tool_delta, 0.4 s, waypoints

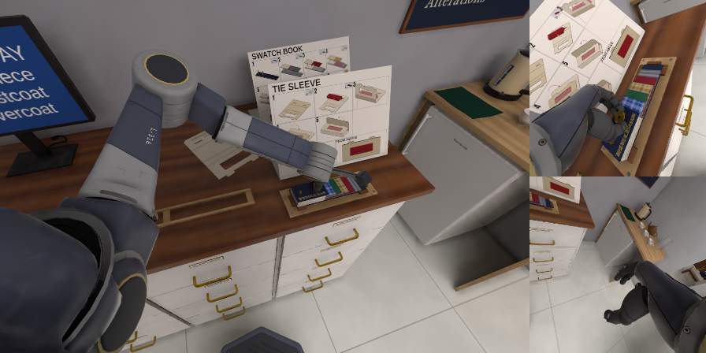R 499 363 -36, 0 100 0, 51 0 86, 63, tips 15 8 124, 24 85 125, 6 86 125, -10 40 66, -21 39 60. L 157 539 415, -1 100 0, -36 0 -93, 18, tips 16 -31 123, 24 -64 125, 6 -64 125, -10 -41 57, -22 -41 52. Base. Head 21 50. Camera 602, 0 77 64, 100 0 0

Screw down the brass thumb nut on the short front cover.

R501500500500500500499t500500500i500500500m500500500r500500500l500500500 L499500500500501548487t500499500i500500499m500500499r500499499l500500500 B500500500 E500500
